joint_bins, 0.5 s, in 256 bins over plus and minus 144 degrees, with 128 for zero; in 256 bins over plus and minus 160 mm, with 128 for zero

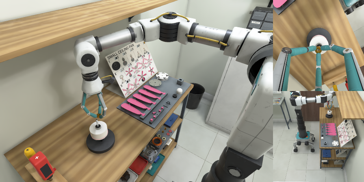R joints 95 2 -101 63 -81 82 124, 557 140 987, -1 0 -100, -44 90 0, 14, tips 0 -14 199, 12 7 199, -11 7 199. Torso joints 413. Base. Camera 95 470 1544, 47 -63 -61, -80 -60 0

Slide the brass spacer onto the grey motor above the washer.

128 128 128 127 128 128 128 1 128 128 128 128 128 128 127 127 127 128 128 128 128
